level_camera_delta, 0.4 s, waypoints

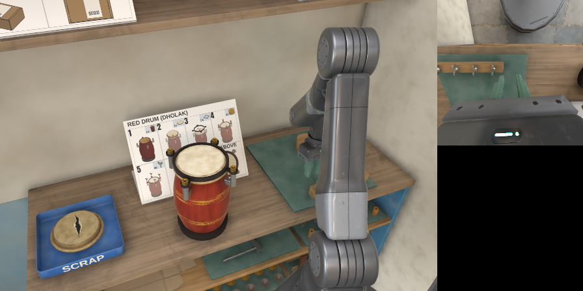R 317 819 909, 0 100 -1, -89 0 -45, 26. Base. Camera 967, 0 62 79, 100 0 0

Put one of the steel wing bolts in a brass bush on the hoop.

R550549526501526500500 B500500500
